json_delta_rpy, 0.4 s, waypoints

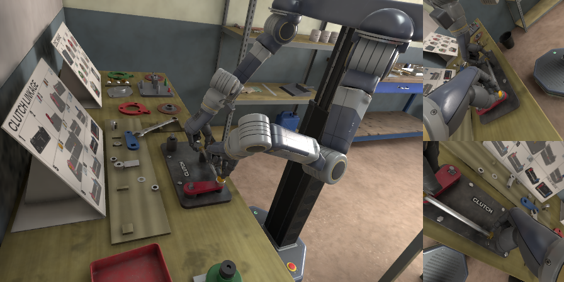R 437 7 45, -28 1 -96, 96 -2 -28, 10, tips 15 26 125, 16 59 125, 7 45 63, -10 42 57, -22 41 52. L 434 184 71, 0 -2 -100, 2 100 -2, 0, tips 15 -41 123, 24 -55 126, 6 -53 122, -10 -41 60, -22 -41 54. Base. Camera 743 694 527, -38 -77 -51, -92 36 15

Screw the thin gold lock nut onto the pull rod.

{"right": {"position": {"x": 0.9, "y": 0.3, "z": -0.6}, "rotation": {"roll": 0.0, "pitch": 0.2, "yaw": 0.0}, "grip": 0.14, "thumb": {"thumb_x": -0.1, "thumb_y": -0.5, "thumb_z": 0.0}, "index": {"index_x": -0.4, "index_y": 5.3, "index_z": 0.1}, "middle": {"middle_x": 0.0, "middle_y": 0.0, "middle_z": 2.0}, "ring": {"ring_x": 0.0, "ring_y": -0.2, "ring_z": 2.3}, "little": {"little_x": 0.9, "little_y": -0.7, "little_z": 2.8}}, "left": {"position": {"x": 0.9, "y": -0.1, "z": -8.0}, "rotation": {"roll": 0.0, "pitch": 0.3, "yaw": 0.1}, "thumb": {"thumb_x": 1.5, "thumb_y": -2.9, "thumb_z": -0.3}, "index": {"index_x": -0.9, "index_y": 3.9, "index_z": -1.4}, "middle": {"middle_x": 0.4, "middle_y": -3.2, "middle_z": 2.9}, "ring": {"ring_x": -0.1, "ring_y": 0.0, "ring_z": 0.1}, "little": {"little_x": 0.4, "little_y": 0.0, "little_z": 0.0}}, "base": {"forward": -0.1, "left": 0.1, "turn_left": 0.0}}
